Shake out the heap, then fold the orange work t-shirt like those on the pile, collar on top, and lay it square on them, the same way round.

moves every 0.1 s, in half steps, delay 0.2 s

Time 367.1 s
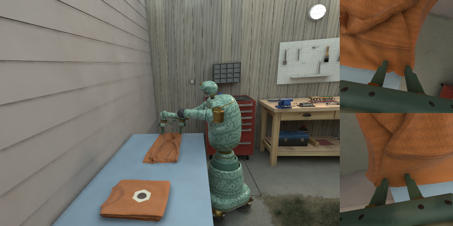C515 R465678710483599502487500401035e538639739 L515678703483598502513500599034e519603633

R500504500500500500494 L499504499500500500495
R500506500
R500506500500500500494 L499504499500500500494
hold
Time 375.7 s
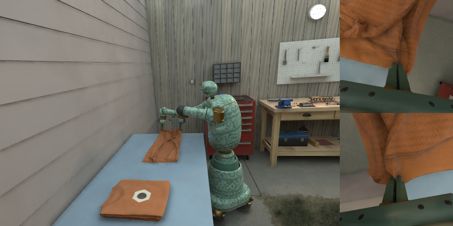C515 R464666706483598502487500401003e535633738 L515666700483598502513500599002e518594629

R499450479 L499452482
R499450479 L499452479
R498452477 L499452479
R498452477 L498452477
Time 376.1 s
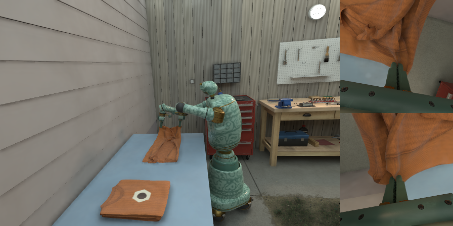C515 R464655702483598502487500401003e532627737 L514655696483598502513500599002e517587625

R496452476 L498454474
R498454474 L498454474
R497454473 L498454472
R495454472 L497454470
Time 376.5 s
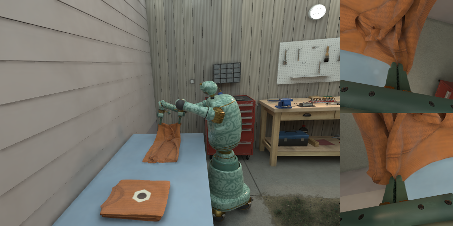C515 R463645697483599502487500401003e528619733 L514645691483598502513500599002e517580619

R495456469 L497456470
R497458470 L498458469
R497460470 L498462469
R497466473 L498468474
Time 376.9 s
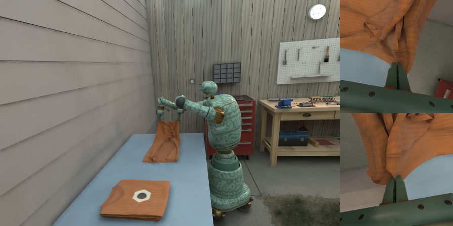C515 R462635690483599502488500401003e526611727 L513635685483598502513500599002e518573612

R498476480501500501500 L498476480
R499484487 L499482487
R500490494 L500490494
hold
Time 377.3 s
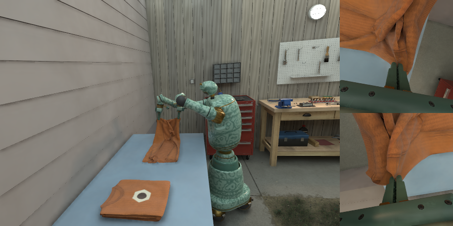C515 R461629685483598502488500401003e525605721 L512629679483598502513500599002e518569606

L501500499
hold
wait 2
B500501500
B500507500
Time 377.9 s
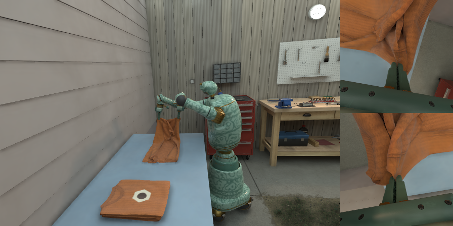C515 R461629685483598502488500401003e525604721 L512628679483598502513500599002e519568605

R501498499 B500517500
B500527499
B500536499
B500544499
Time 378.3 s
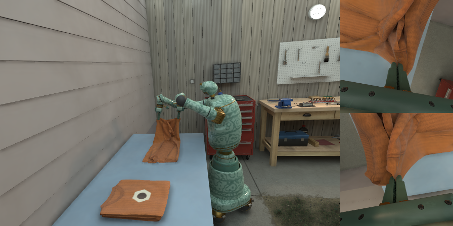C515 R460629680483598502488500401003e524604717 L511629674483598501513501599002e518568602

L501498499501500499500 B500550499
B500556499
B501560499
B501562499
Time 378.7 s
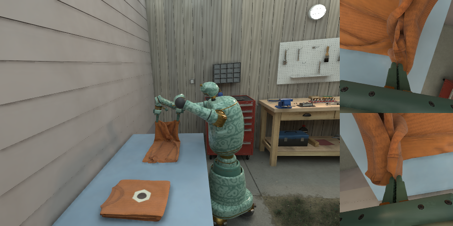C515 R458629657483598502487500401003e522604693 L508628651483599502513500599002e515568577

B500563500
B500563499
B500559499
B500555499
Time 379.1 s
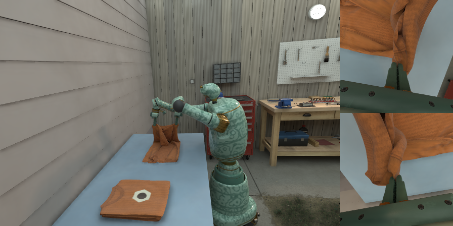C515 R454628630483598502487500401003e518604666 L505628624483599502513500599002e511568550

B500550499
B500543499
B500534500
B500526500
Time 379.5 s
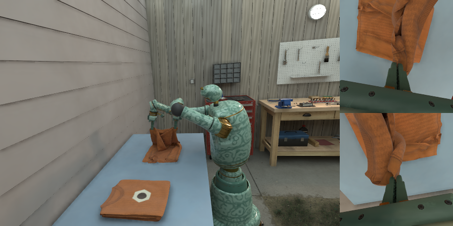C515 R451628610483598503487500401003e516604648 L502628604483599503514500599002e508568532

B500516500
hold
hold
hold
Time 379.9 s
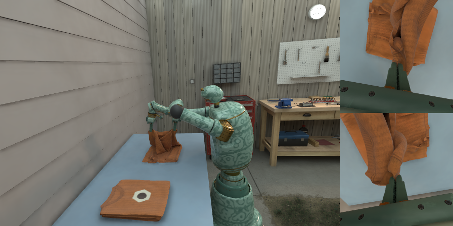C515 R450628600483598503487500401003e514604636 L501628594483599503514500599002e507568520

hold
hold
hold
hold
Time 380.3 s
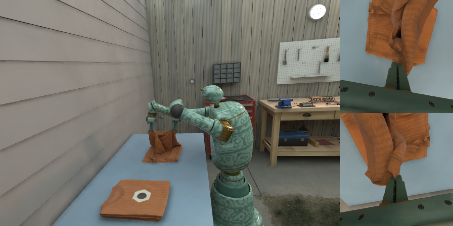C515 R450628601483598502487500401003e514604637 L501628595483599502514500599002e507568521

hold
hold
hold
hold
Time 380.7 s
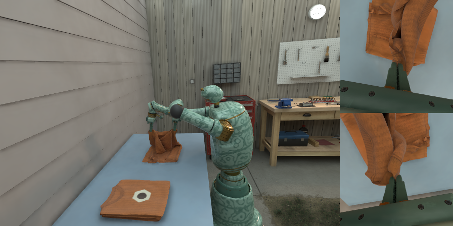C515 R450628601483598502487500401003e514604636 L501628595483599502514500599002e507568521

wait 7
R502504496 L502504496
R500512492 L500512492
R498520486 L498520486
R496526482 L496526482
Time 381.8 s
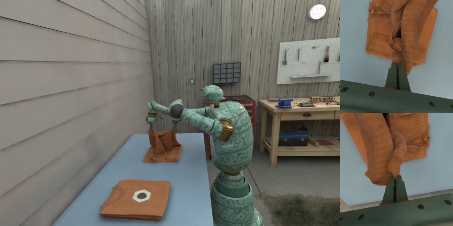C515 R450629601483598502487500401003e514605636 L501629594483599502514500599002e506569520

R495532477 L498534477
R495536474 L498538474
R495536474 L497538473499498501500
R497538473499498501500 L497538473
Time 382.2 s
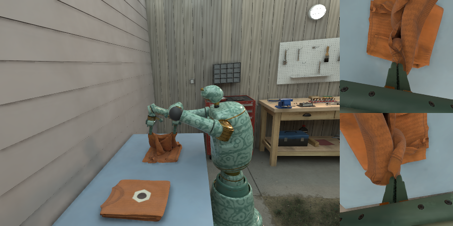C515 R449635597483599502487500401003e514608633 L500635591483599502514500599002e505572517

R496538476 L498538474
R495538474500498503500 L498540474501500501500
R495538474501500507500 L498540474
R494538476501500510500 L495538474500500503500
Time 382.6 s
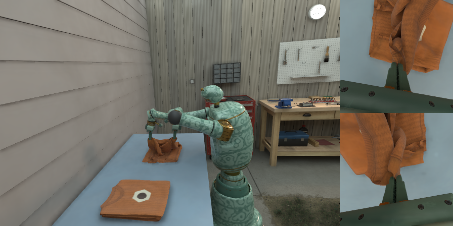C515 R448644591483598502487500401003e514612629 L499644585483598502513500599002e503576512

R494538476500498511500 L496538476500500506500
R495538474500500511500 L496540476
R495538474501500510500 L496540476501500504500e494530479
R494538476503500511500 L496538476501500504500e494532476
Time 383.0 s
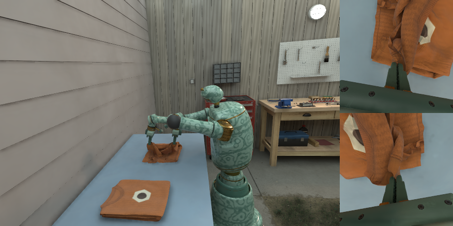C515 R446653586477597503488500401003e515617626 L498653579480598502513500599002e501582507

R495534480500500511500 L498534477500500503500
R496530482500498508500 L498530480498500504500
R498522486501498507500 L499522487
R500514489500500506500 L500514492
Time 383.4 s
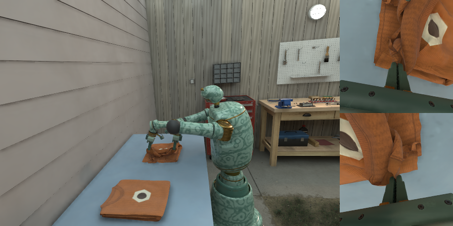C515 R445661581469595504487500401003e517622624 L497661574478597503513500599002e500588503

R500506494 L500506494501500501500
hold
hold
hold
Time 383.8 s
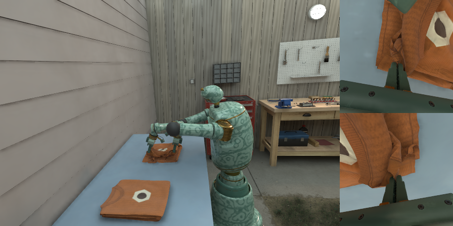C515 R444665579466594504487500401003e517625623 L497665572476597503513500599002e499590501

hold
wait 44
R500508497 L502508496
R499516493 L502516493
R500512494501500501500 L502512496
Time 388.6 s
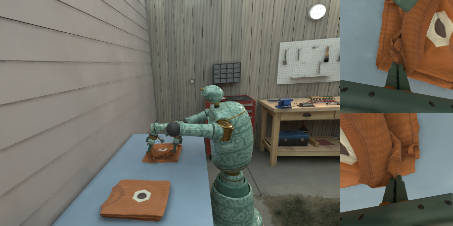C515 R444665579466594504487500401003e517624623 L497665572476597503513500599002e499590501

L501504499
R500500500500500500500
R500500500
hold
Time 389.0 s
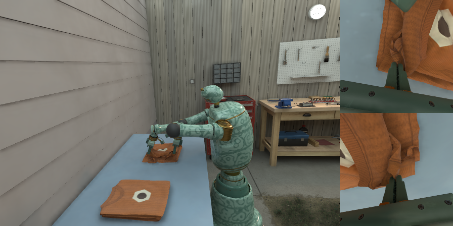C515 R444667578466594505487500401003e518625622 L497668571476597503513500599002e499592500

hold
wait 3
R500498500500500500515 L503498500500500500516
hold
hold
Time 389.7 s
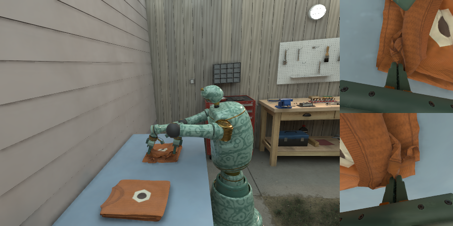C515 R444668578466594505487500401003e517625622 L497668571476597503513500599002e499592500

L500500500
hold
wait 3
R503486497 L502486496
R504472496 L502470493
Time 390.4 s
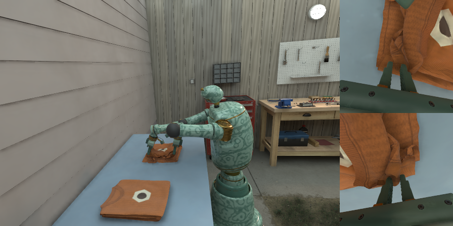C515 R444668578466594505487500401018e517625621 L497668571476597503513500599018e499592500

R504456496 L502456490
R503448494500502500504 L503448489499498499504
R503448494497508500500 L505448490501488499500
R501456499494516500508 L507456496504480499506
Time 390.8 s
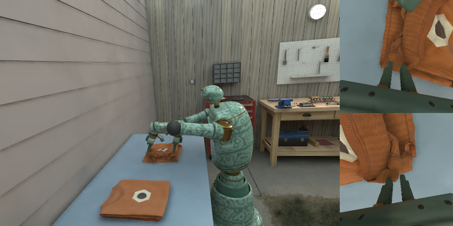C515 R444661577466594504487500401018e517623621 L497660569476597503513500599021e500588498

R501460501493520498500 L507460499506476497500
R503462503493522498505 L507462499506474497505
R500462503493522498500 L507464499506474497500
R500464503493522498505 L508466500506474497505
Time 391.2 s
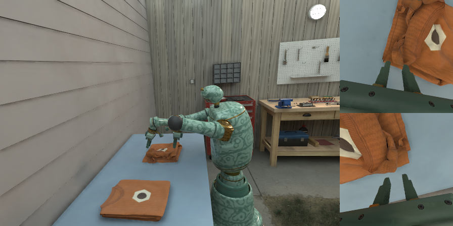C515 R445651577467594505475496403033e516617620 L498651568477597503497497600033e503580497

R500468503494522500500 L508466500504474499500
R501468504494522500506 L508468500504472499505
R500470506493522498500 L508472500506472497500
R498472507492522500505 L508474500506474497505e509482495
